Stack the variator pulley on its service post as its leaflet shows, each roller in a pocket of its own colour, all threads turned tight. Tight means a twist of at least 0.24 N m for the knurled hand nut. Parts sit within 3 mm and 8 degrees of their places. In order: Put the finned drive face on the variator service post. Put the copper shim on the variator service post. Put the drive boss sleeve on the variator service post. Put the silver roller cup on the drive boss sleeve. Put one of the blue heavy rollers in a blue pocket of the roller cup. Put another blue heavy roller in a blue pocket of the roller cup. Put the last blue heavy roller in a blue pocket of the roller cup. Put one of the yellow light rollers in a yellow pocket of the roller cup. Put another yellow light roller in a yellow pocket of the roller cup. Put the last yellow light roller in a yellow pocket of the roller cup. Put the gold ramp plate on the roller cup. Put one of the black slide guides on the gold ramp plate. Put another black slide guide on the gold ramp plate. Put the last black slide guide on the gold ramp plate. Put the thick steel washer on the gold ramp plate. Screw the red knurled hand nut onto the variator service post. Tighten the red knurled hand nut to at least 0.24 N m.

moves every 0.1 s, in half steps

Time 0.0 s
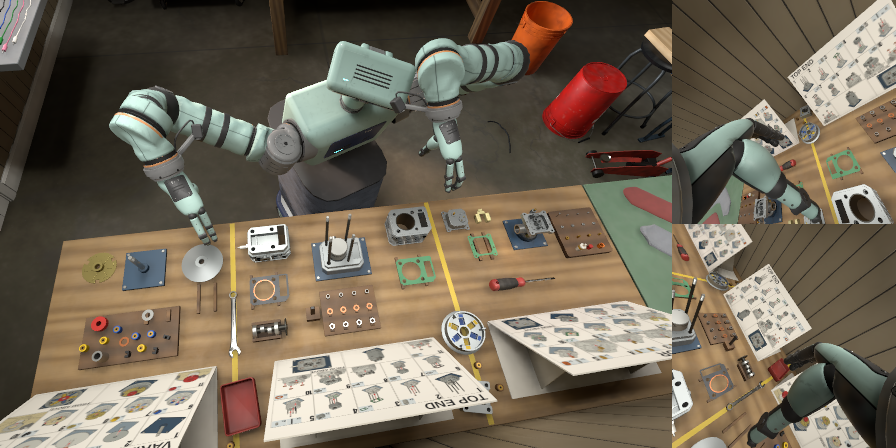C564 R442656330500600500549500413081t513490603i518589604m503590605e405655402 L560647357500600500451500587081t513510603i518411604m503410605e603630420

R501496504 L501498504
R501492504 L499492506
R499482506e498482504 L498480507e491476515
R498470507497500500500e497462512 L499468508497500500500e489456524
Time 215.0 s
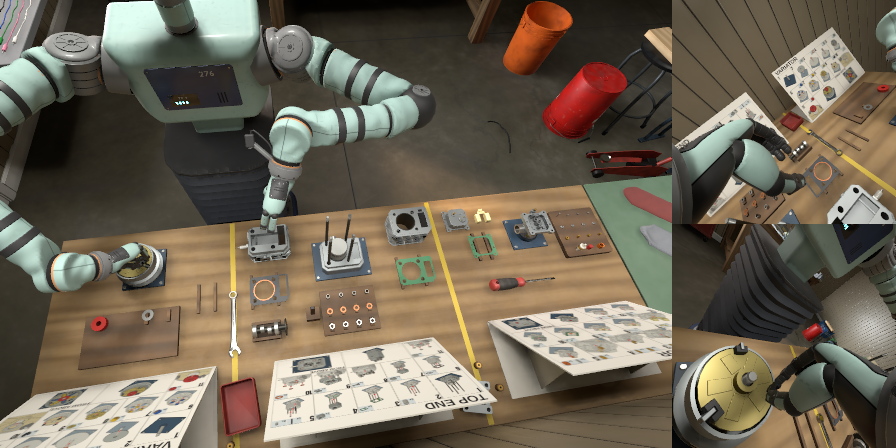C564 R386715327505600503562495578004t515527604i515550605m505538552e336622344 L471670339474597501503500600030t513482605i518439605m504440605e550640393

R502498499501448502500
R502498499500458503500
R501498502498476501500
R501496502
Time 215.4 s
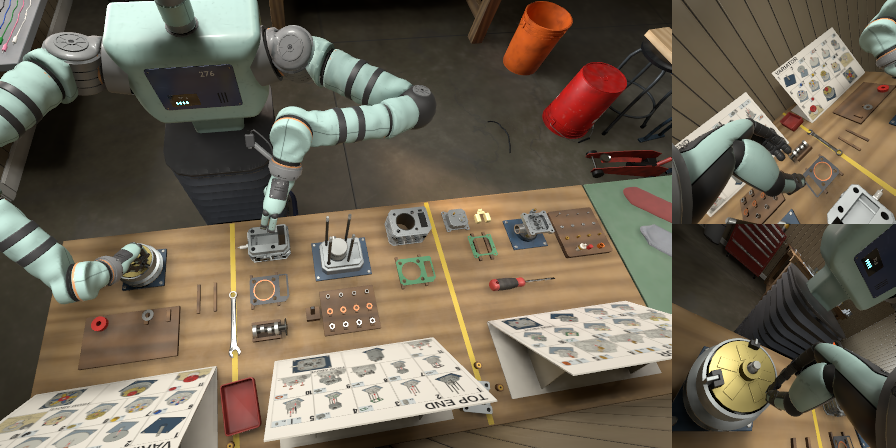C564 R387716327503600504535495593004t515527604i515550605m505538552e344623341 L471670339474597501503500600030t513482605i518439605m504440605e550640394

R501496502500498500500
hold
hold
hold
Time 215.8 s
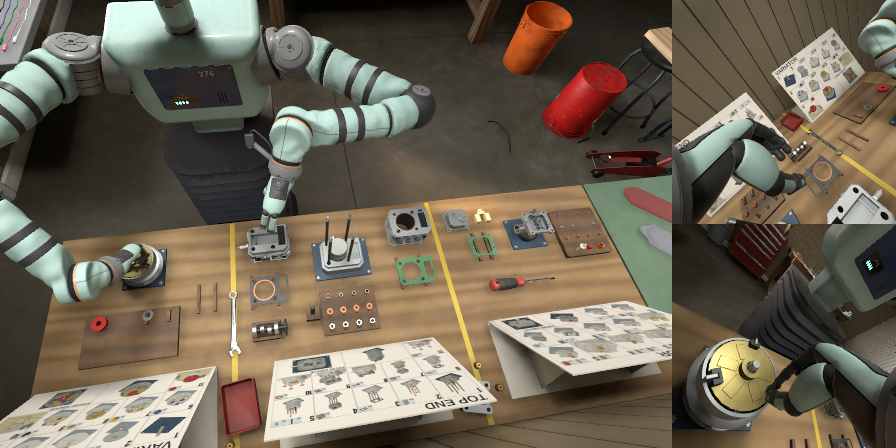C564 R387715327503600505534495594004t515527604i515550605m505538552e345623341 L471669339474597501503500600030t513482605i518439605m504440605e550640394

hold
R500500503500502500500
R500500503498504501500
R500500503
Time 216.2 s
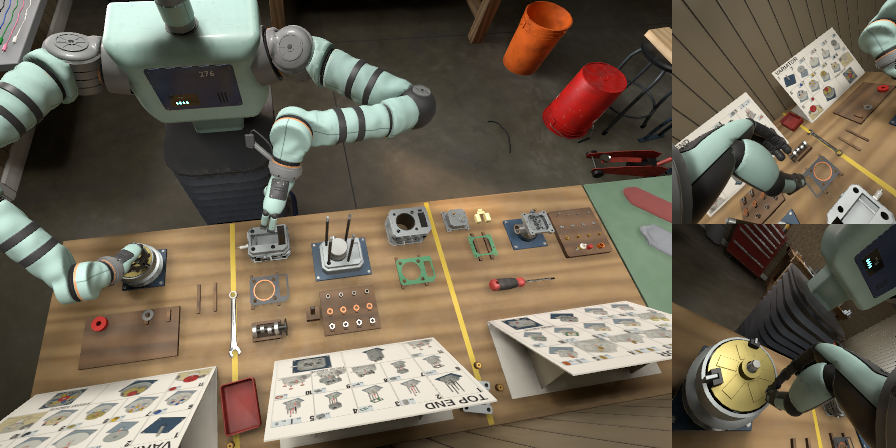C564 R387716327503600504536495593004t515527604i515550605m505538552e344623341 L471670339474597501503500600030t513482605i518439605m504440605e550640394

R501502504500502500500
hold
R501502502500502500500
R501502502
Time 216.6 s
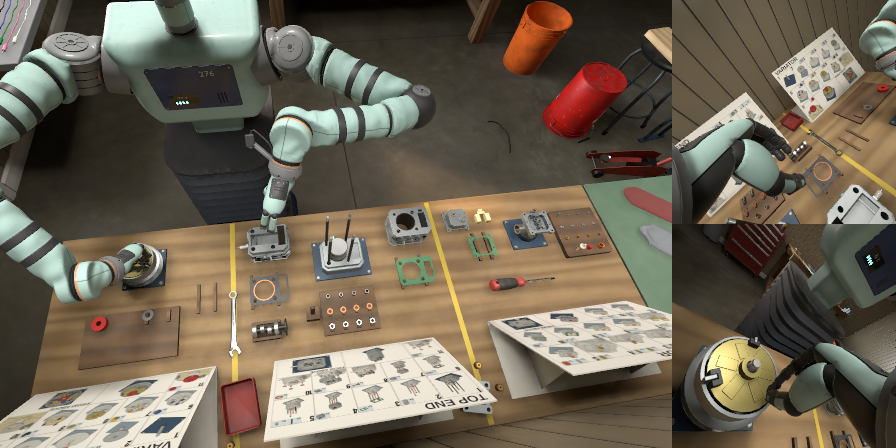C564 R387717327503600504537495593004t515527604i515550605m505538552e345624341 L471670339474597501503500600030t513482605i518439605m504440605e550640394

R500502503
hold
hold
hold
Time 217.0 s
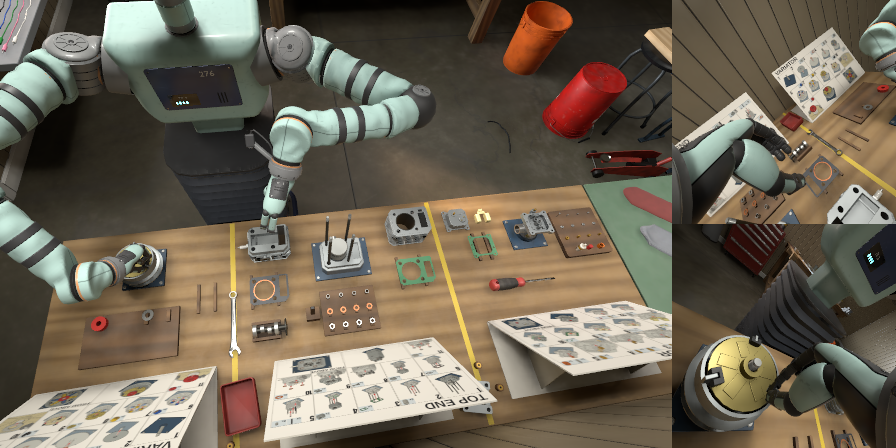C564 R387717327503600504537495593004t515527604i515550605m505538552e345624340 L471670339474597501503500600030t513482605i518439605m504440605e550640394

R498498501t501508498i500493498
Rt500501500i500499500
Rt500499500i500501500
Rt500498500i500501500
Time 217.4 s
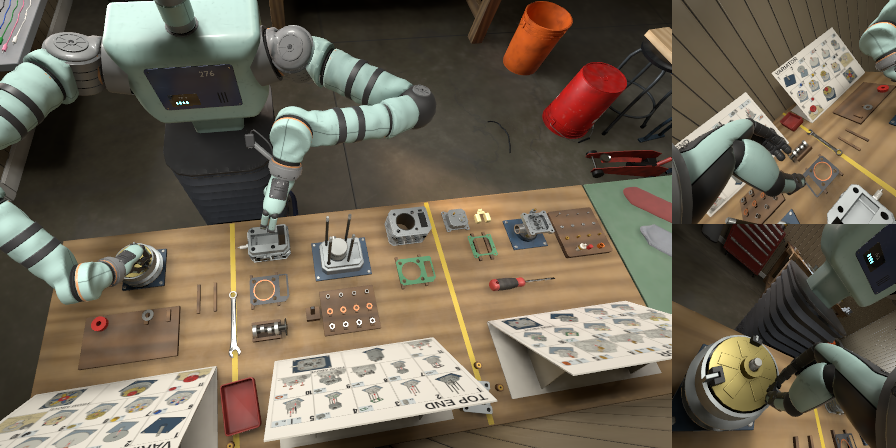C564 R387717327503600504537495593007t514525604i514552606m505538552e345624340 L471670339474597501503500600030t513482605i518439605m504440605e550640394

Rt500498500i500502500
Rt500497500i500502500
Ri500502500
Rt500499500i500503500m500499503
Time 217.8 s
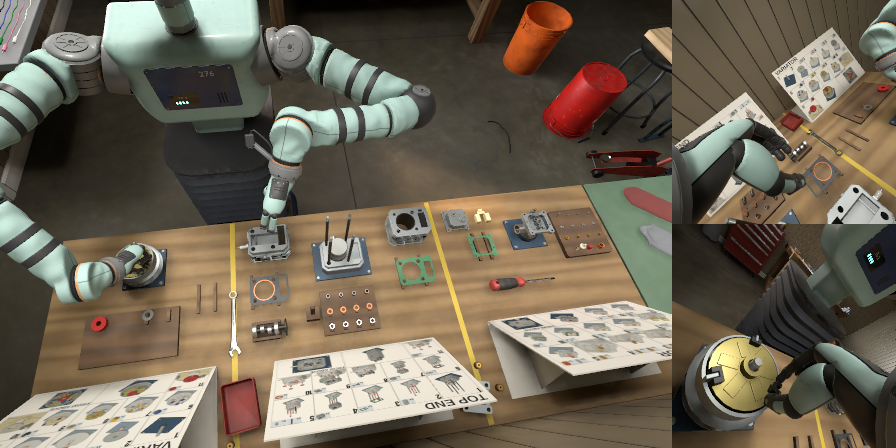C564 R387717327503600504537495593011t514523604i514554606m505538553e345624340 L471670339474597501503500600030t513482605i518439605m504440605e550640394

Rt499500500i499503500m500499506
Rt499500500m500498506
Rm500500505
Rm500500504
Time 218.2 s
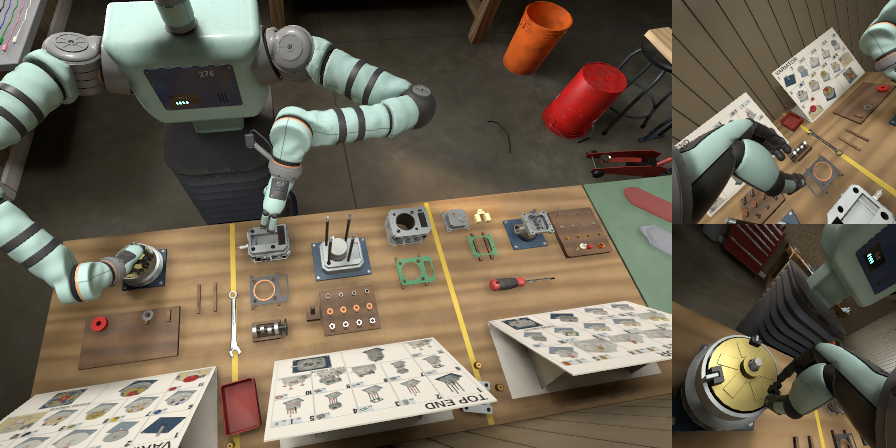C564 R387717327503600504537495593011t514523604i513557606m505536559e345624340 L471670339474597501503500600030t513482605i518439605m504440605e550640394

Rm500501503
Rm500500502
hold
Rt499500500m500500501
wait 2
R498498501
R496498498
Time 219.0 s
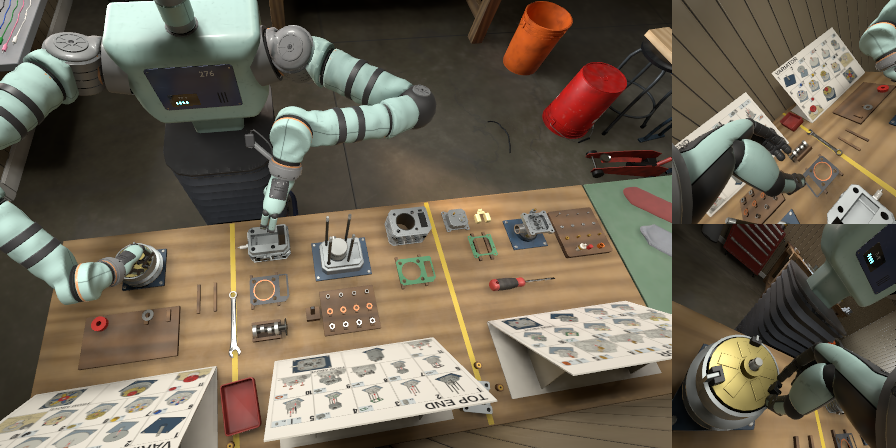C564 R387717327503600504537495593011t513522604i513557606m505536562e345624340 L471670339474597501503500600030t513482605i518439605m504440605e550640394

R495498497
R495498497
hold
R501498504
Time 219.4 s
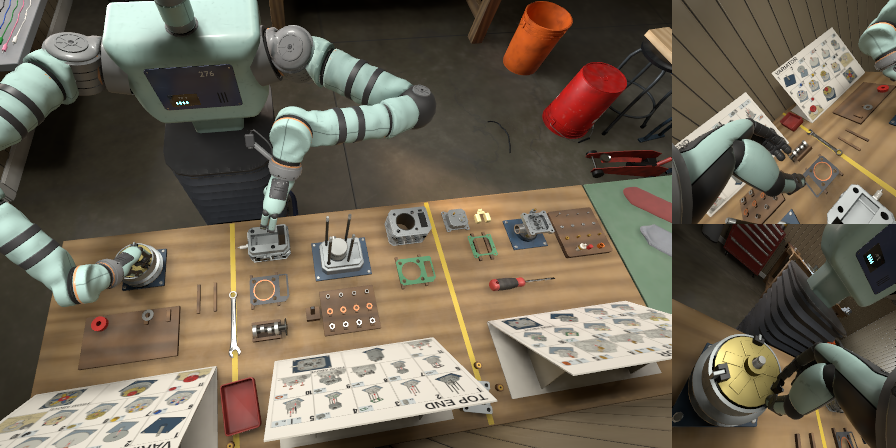C564 R386718326503600504537495593011t513522604i513557606m505536562e345625340 L471670339474597501503500600030t513482605i518439605m504440605e550640394

R503496510
R504496515
R504498515
R504498512
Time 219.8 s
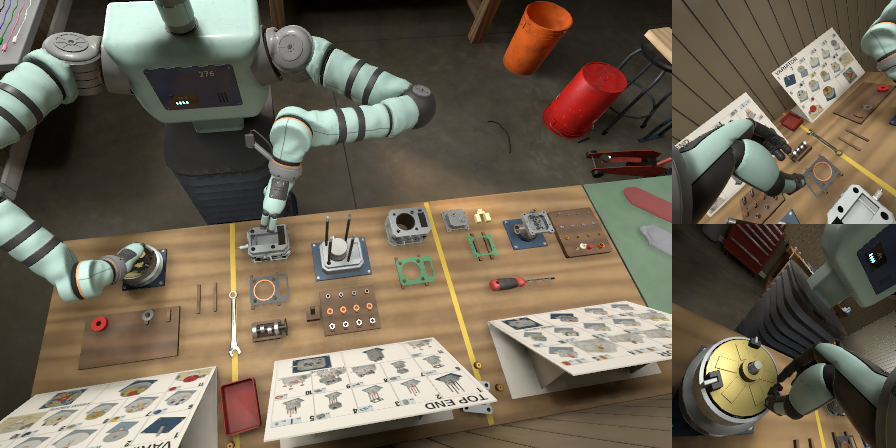C564 R387718328503600504537495593012t513522604i513557606m505536562e344624341 L471670339474597501503500600030t513482605i518439605m504440605e550640394

R501496504
R499496498
R498498497
R496498495
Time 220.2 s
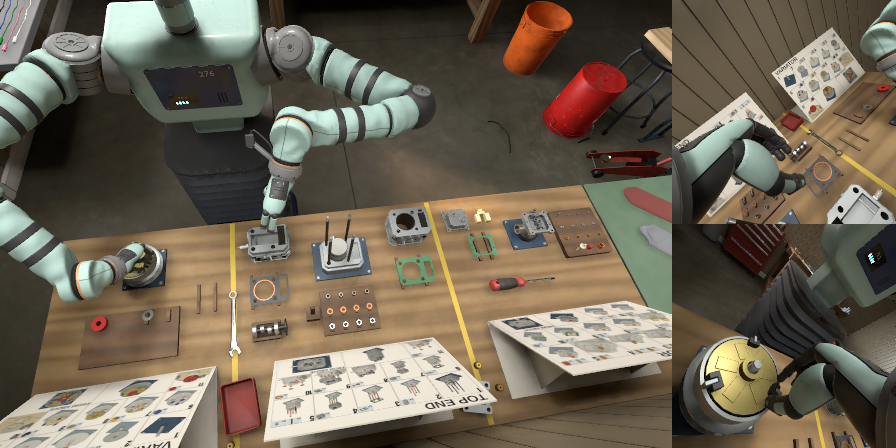C564 R387718328503600504537495593012t513522604i513557606m505536562e344624341 L471670339474597501503500600030t513482605i518439605m504440605e550640394

hold
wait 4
R498498501
R497498500
R499498498
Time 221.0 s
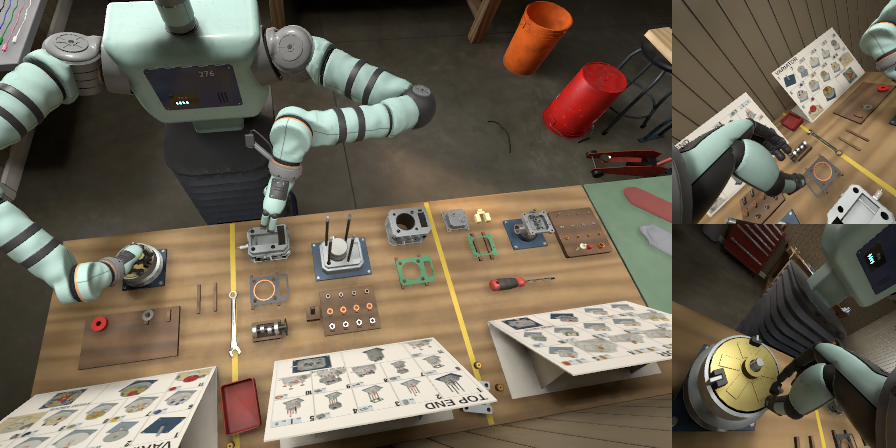C564 R387718327503600504537495593012t513522604i513557606m505536562e344624341 L471670339474597501503500600030t513482605i518439605m504440605e550640394

R498498497
hold
R497498500
R500498503t500499500
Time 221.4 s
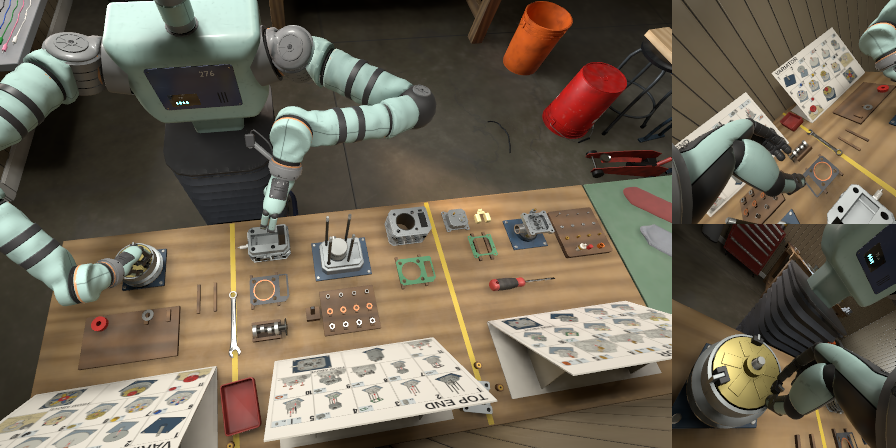C564 R387718326503600504537495593012t513522604i513557606m505536562e344625340 L471670339474597501503500600030t513482605i518439605m504440605e550640394

R502498506i499499499
R501496507
R501496507
hold
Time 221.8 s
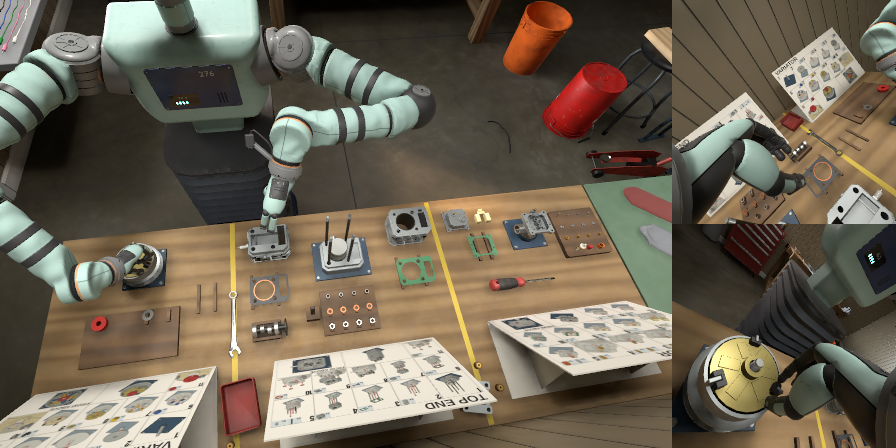C564 R387718327503600504537495593012t513522604i513556605m505536562e344624341 L471670339474597501503500600030t513482605i518439605m504440605e550640394

hold
R500498503
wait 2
R500486503i500502500
R500474503t500499500
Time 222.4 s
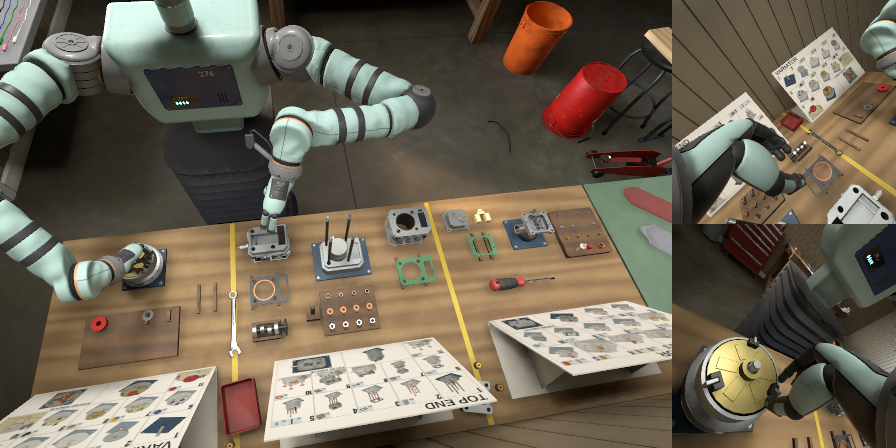C564 R387717328503600504537495593012t512521604i513556605m505536562e344624341 L471670339474597501503500600030t513482605i518439605m504440605e550640394

R498464501
R498462501
R500476503
hold
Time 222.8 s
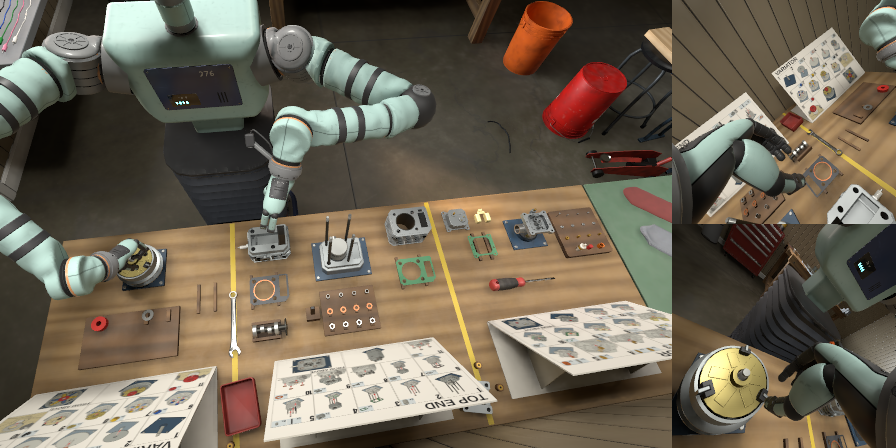C564 R387710328503600504537495593014t512521604i513558605m505536562e343619342 L471669339474597501503500600030t513482605i518439605m504440605e550640394

hold
hold
R500496503
hold
Rt500497501i500504502
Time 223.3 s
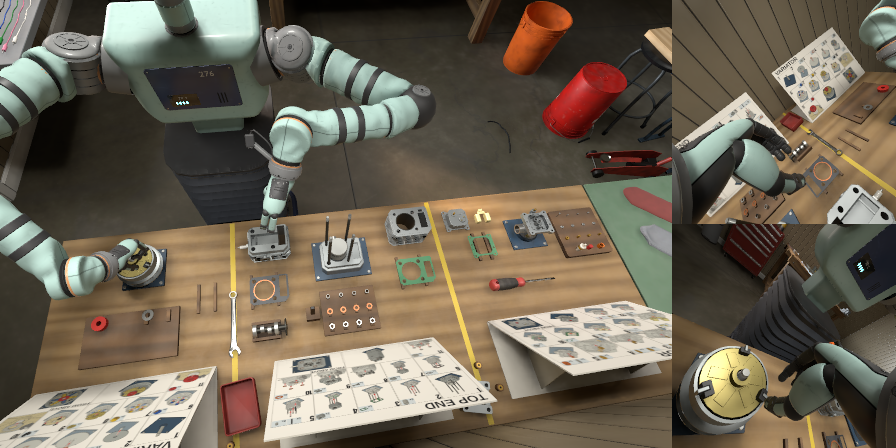C564 R387710328503600504537495593014t512520604i513558605m505536562e343619342 L471670339474597501503500600030t513482605i518439605m504440605e550640394

Rt500488502i499515502
Rt500477501i500523501
Rt501474498i501523498
Rt501480497i501517497
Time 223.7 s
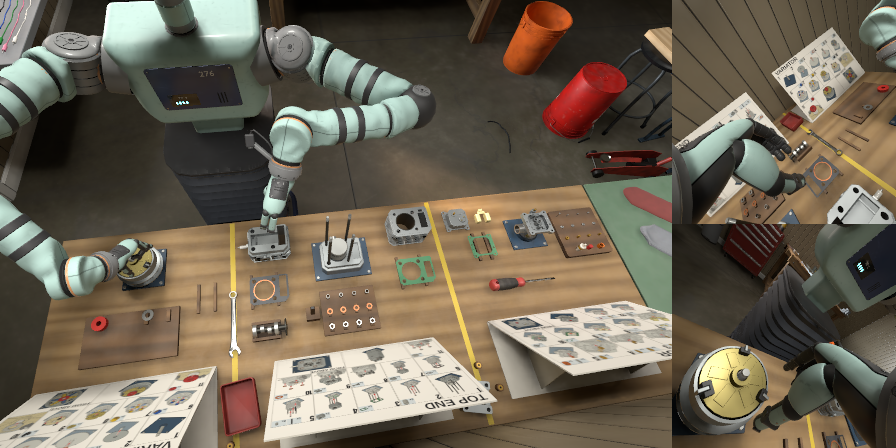C564 R387710328503600504537495593050t513497605i513583606m505536562e343619342 L471670339474597501503500600030t513482605i518439605m504440605e550640394

hold
hold
hold
hold
R500506487500514500500t500503501i500493501
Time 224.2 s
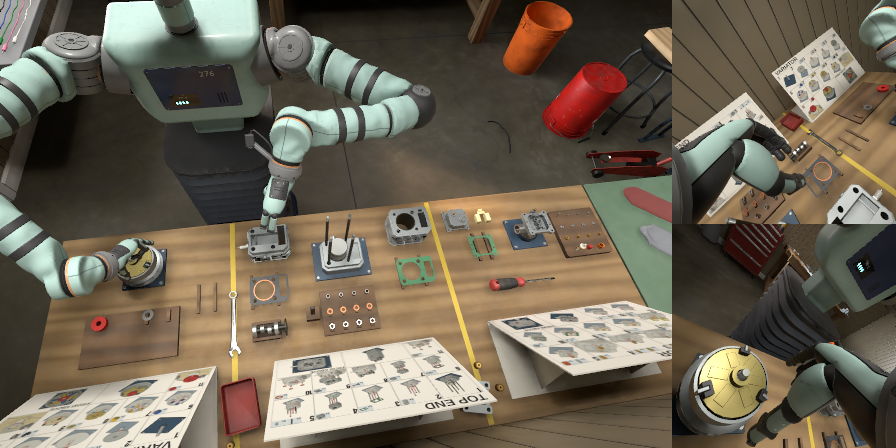C564 R387710328503600504537495593060t513490603i513589604m505536562e343619342 L471670339474597501503500600030t513482605i518439605m504440605e550640394

R500516472498530501500t500508501i500487495
R501528453497546502500t500510497i500485489e501528494
R500536439497560502500t500512492i500488487
R502540432497568502500t499511487i500491491
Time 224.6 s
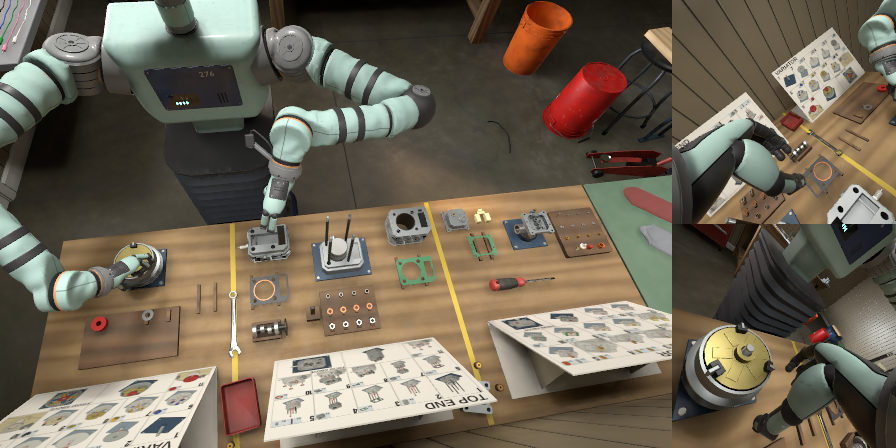C564 R387717317502600503566497575040t513501602i513571595m505536562e342626341 L471670339474597501503500600030t513482605i518439605m504440605e550640393

R502540432497570502500t500511489i500496497
R502540432497570502500t499505493i500497499
R502540435497566502500t500503497
R502532448496554501500t500499500
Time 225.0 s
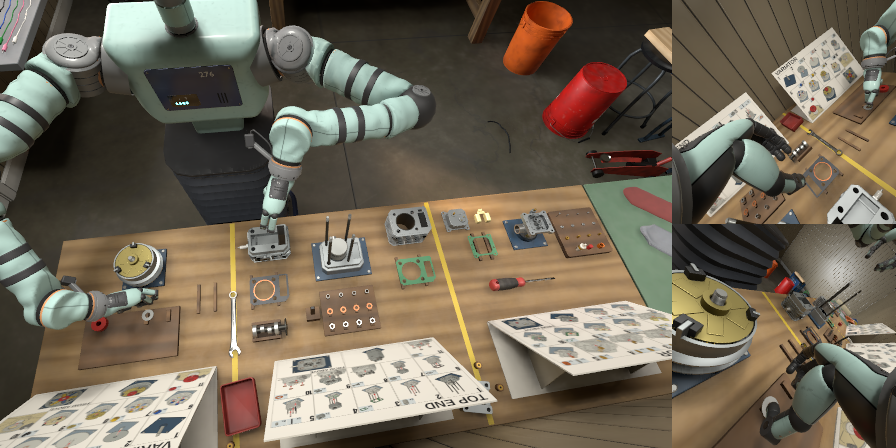C564 R388725303500600502593499538028t513510591i513566591m505536562e342636340 L471669339474597501503500600030t513482605i518439605m504440605e550640393

R501520466496538501500t500503500
R501508482497520500500
hold
hold
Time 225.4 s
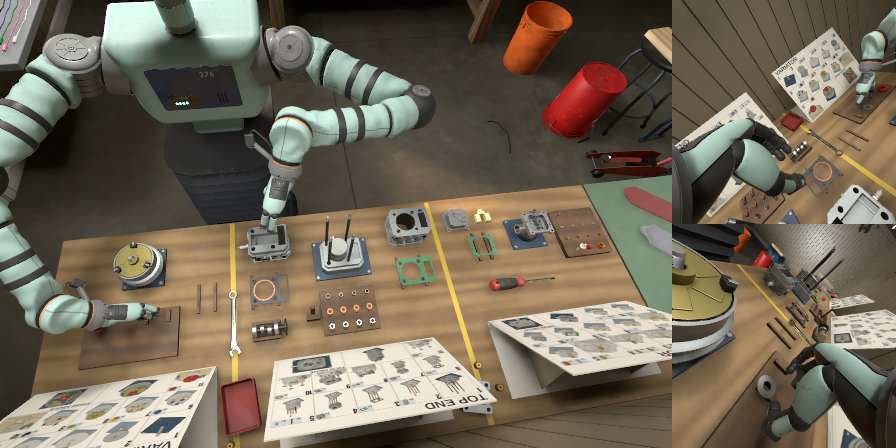C564 R388730296500600501599500515026t513513591i513566591m505536562e342639340 L471670339474597501503500600030t513482605i518439605m504440605e550640393

hold
R500496503
hold
hold
R501504507
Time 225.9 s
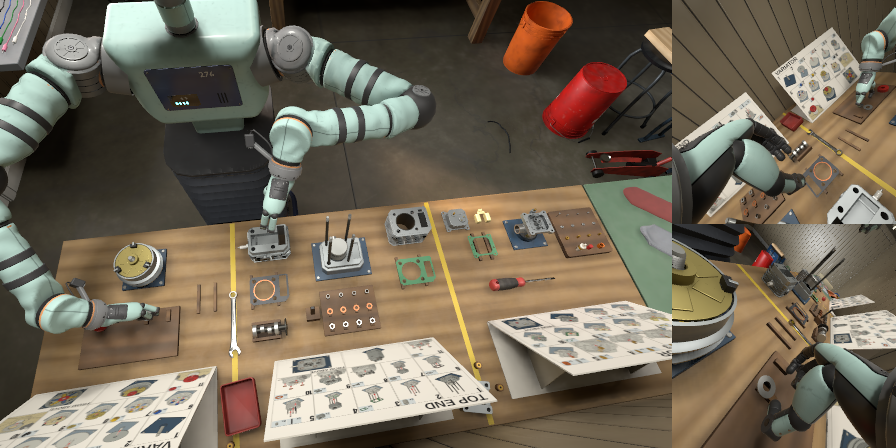C564 R388730297500600500599500515025t513513591i513566591m505536562e342638340 L471670339474597501503500600030t513482605i518439605m504440605e550640393

R502510509
R502516509
R501522512
R502518509
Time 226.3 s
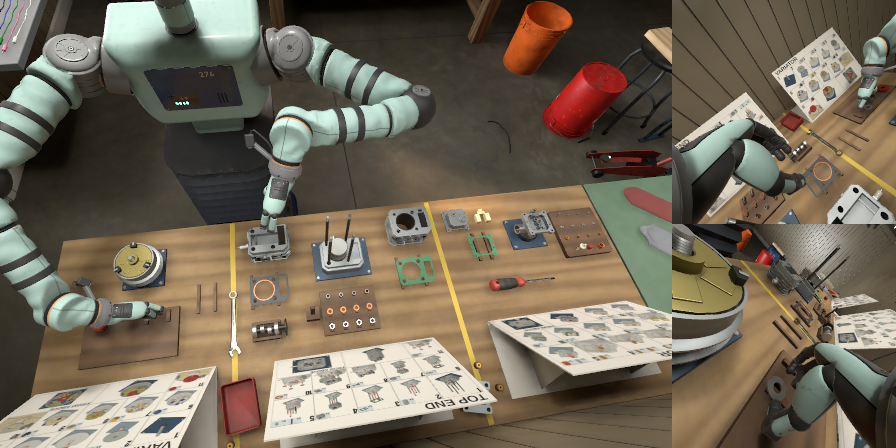C564 R389734298500600500599500515025t513513591i513566591m505536562e342641340 L471670339474597501503500600030t513482605i518439605m504440605e550640393

R501508504
R500502503
hold
hold
Rt501502499i501497500
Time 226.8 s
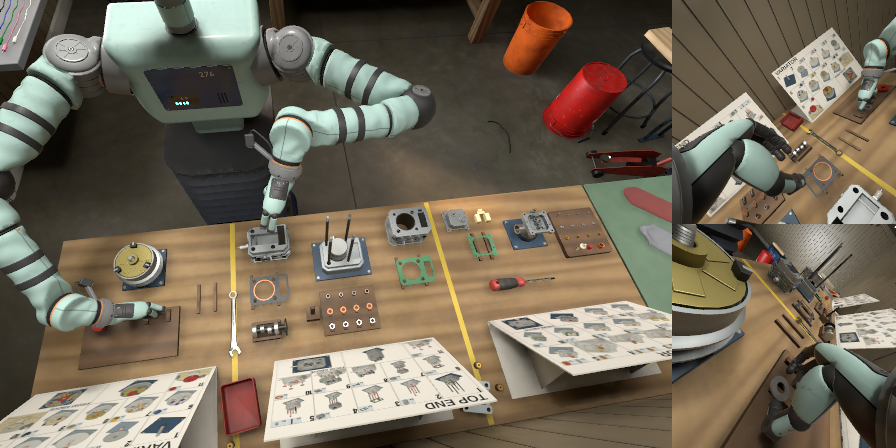C564 R389735298500600500599500515025t513513591i513566591m505536562e342642340 L471669339474597501503500600030t513482605i518439605m504440605e550640393

Rt501507499i501492500
Rt501511500i501488501
Rt501509500i501489500
Rt501506500i501495500
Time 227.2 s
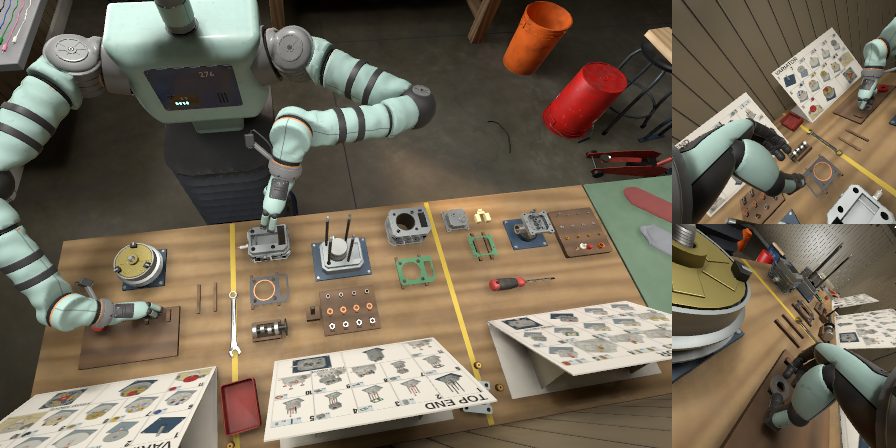C564 R389735298500600500599500515013t514520591i514557593m505536562e342642340 L471669339474597501503500600030t513482605i518439605m504440605e550640393

Rt500498500i500498499
Rt500497498i501496497m500500498
Rt500498498i501495497m500500497
Rt500503498i501494498
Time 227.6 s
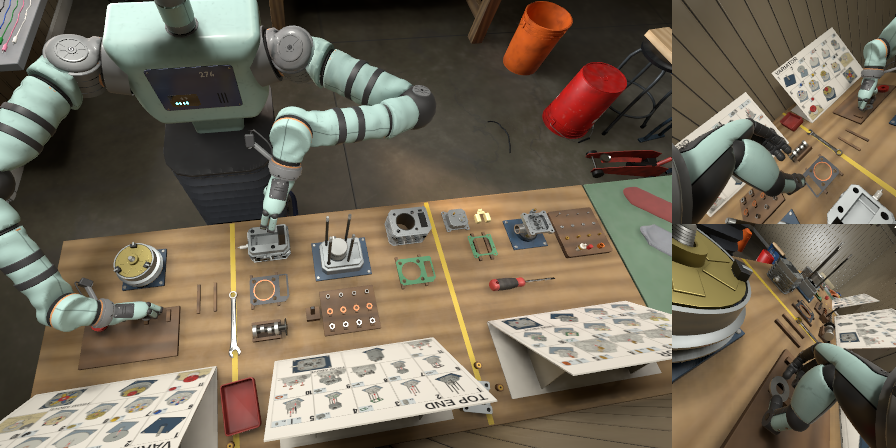C564 R389735298500600500599500515015t514518590i515555591m505536560e342642340 L471670339474597501503500600030t513482605i518439605m504440605e550640393

R498494501i500496500m500500497
R498490501t500504499m500500497
R500482503t500502499
R499474506i501494497m500500497
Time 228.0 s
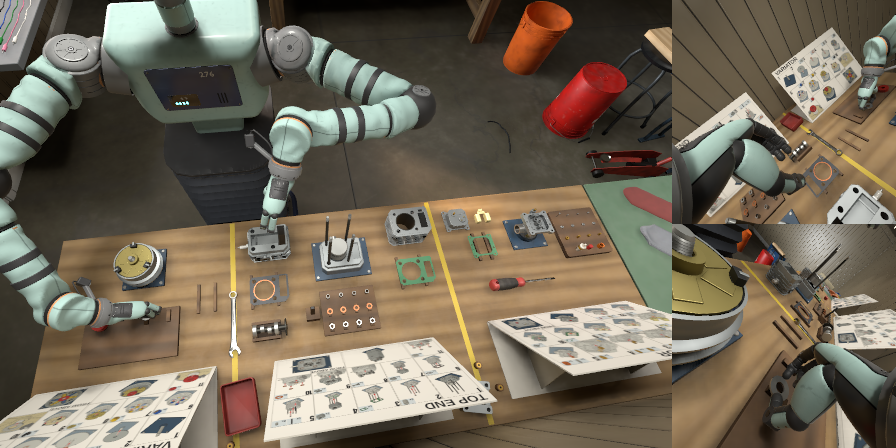C564 R389733298500600500599500515014t514520590i514556593m505536557e342641340 L471670339474597501503500600030t513482605i518439605m504440605e550640393

R497466515
R493462526
R489462537
R485464545501500502500t499502499m500501499
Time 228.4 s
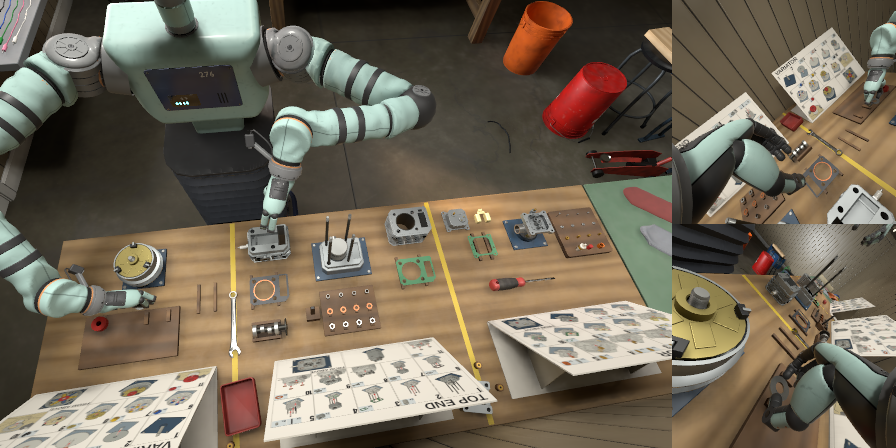C564 R387726305500600500599500515014t515519591i514555592m505536555e336633343 L471670339474597501503500600030t513482605i518439605m504440605e550640394

R484464551
R485466552
R483468552
R483468552
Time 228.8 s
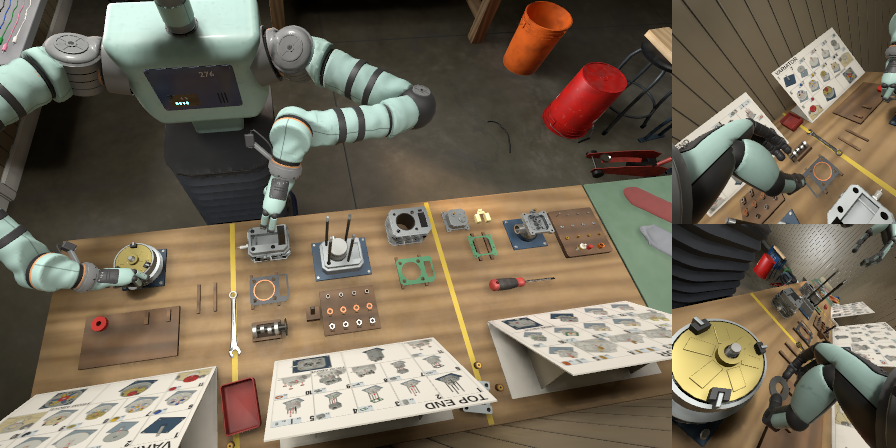C564 R383719316499600499599501514015t514519591i514555592m505537554e329623348 L471670339474597501503500600030t513482605i518439605m504440605e550640393

R484472554
R484474554
R484478554
R484484548
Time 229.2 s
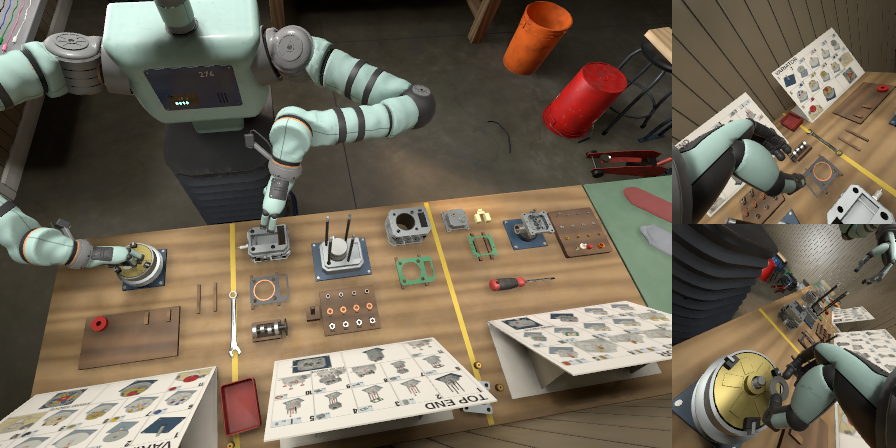C564 R379714327499600500599501514015t514519591i514555592m505537554e322616354 L471669339474597501503500600030t513482605i518439605m504440605e550640393

R489492537e479496519
R493496523e484504512
R497496512
R499496506
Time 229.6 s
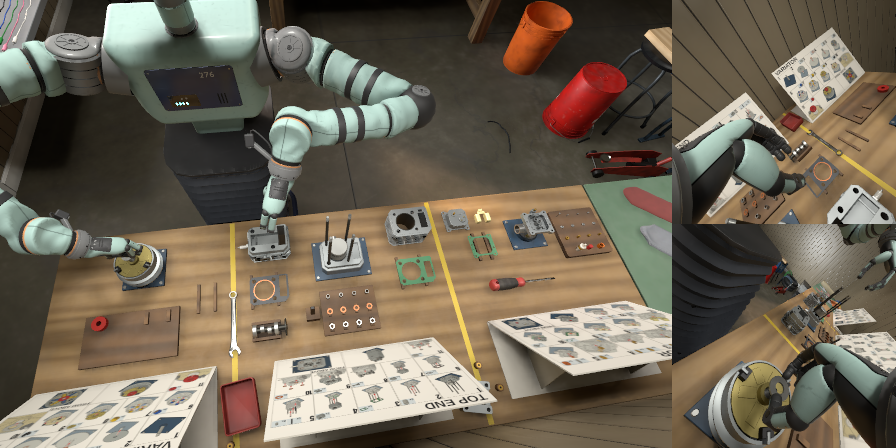C564 R378713331499600500599501515015t514519591i514555592m505537554e318616357 L471669339474597501503500600030t513482605i518439605m504440605e550640393

hold
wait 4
R500498500
hold
R501496502
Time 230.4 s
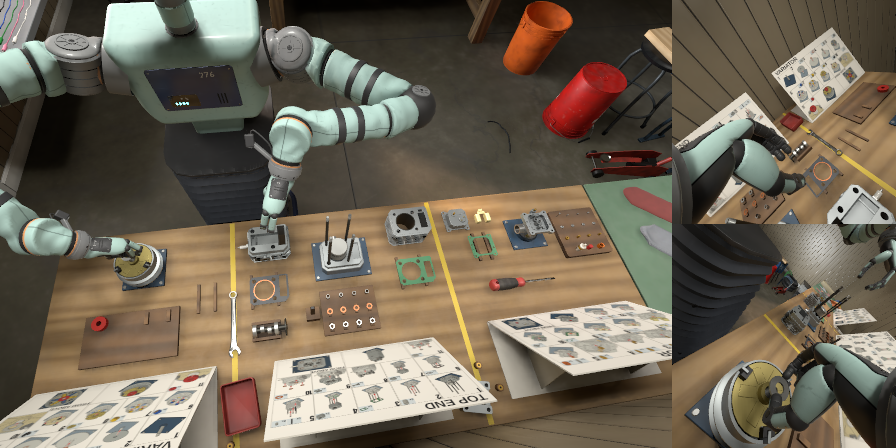C564 R378713331499600500599501515015t514519591i514555592m505537554e318616357 L471670339474597501503500600030t513482605i518439605m504440605e550640393

hold
hold
R501502502502500499500
R501506502503500500500
R501508502503500500500
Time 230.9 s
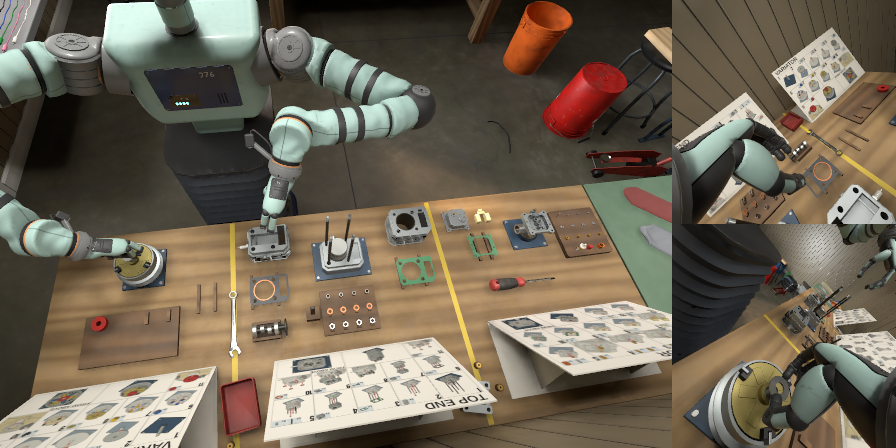C564 R378714331499600501599500515015t514519591i514555592m505537554e319617357 L471669339474597501503500600030t513482605i518439605m504440605e550640393

R501512502504500499500
R500512500
R501510502
R501506502
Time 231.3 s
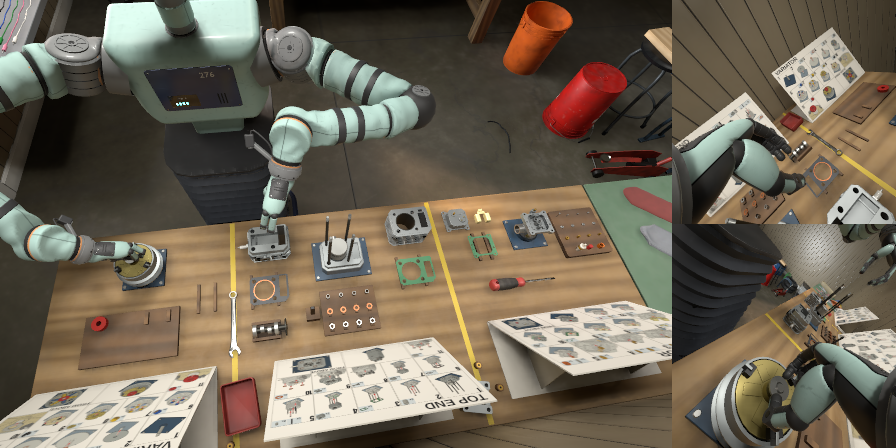C564 R378717331500600504599500515015t514519591i514555592m505537554e320619355 L471670339474597501503500600030t513482605i518439605m504440605e550640393

R500504503
hold
hold
hold
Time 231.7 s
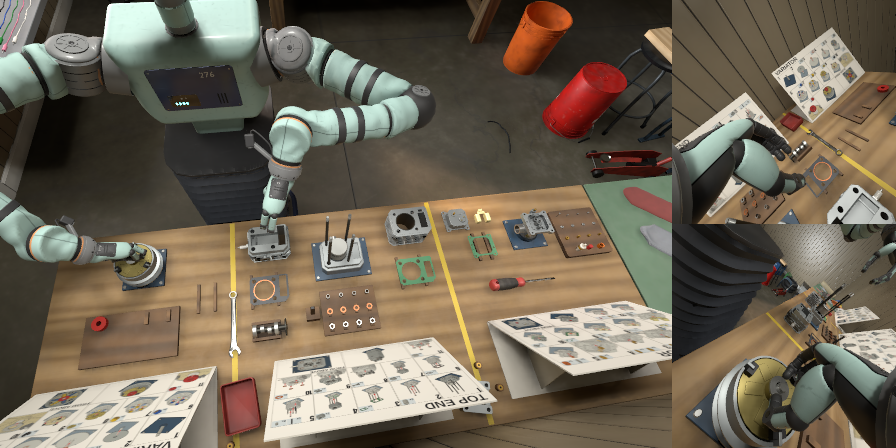C564 R378718331500600504599500515015t514519591i514555592m505537554e320620355 L471669339474597501503500600030t513482605i518439605m504440605e550640393

Rt499501499i500497499
Rt500499500i500499500
Ri500501500
Rt500498500i500502500
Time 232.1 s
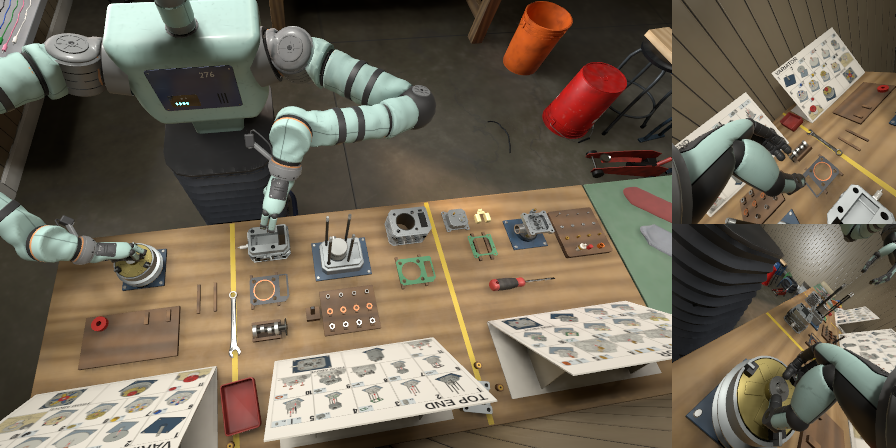C564 R378718331500600504599500515015t514518591i514555592m505537554e320620355 L471669339474597501503500600030t513482605i518439605m504440605e550640393

Rt500497500i500505500m500500501
Rt499493500i499510500m500499504
Rt499495499i499508499m500500505
Rt499498499m500500505
